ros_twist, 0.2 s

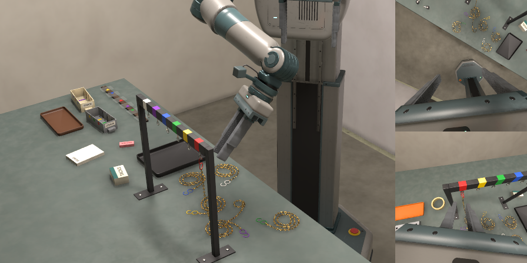R 821 -18 282, 41 -47 -78, -82 -56 -9, 28. L 430 110 436, 0 0 -100, 0 -100 0, 128. Camera 2126 477 1112, -81 -34 -48, -36 93 -6

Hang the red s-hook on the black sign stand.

right_twist: {linear: {x: -0.126, y: 0.116, z: 0.106}, angular: {x: 0.00, y: 0.00, z: 0.00}}
right_gripper: {position: 0.028}
left_twist: {linear: {x: 0.000, y: 0.000, z: 0.000}, angular: {x: 0.00, y: 0.00, z: 0.00}}
left_gripper: {position: 0.128}
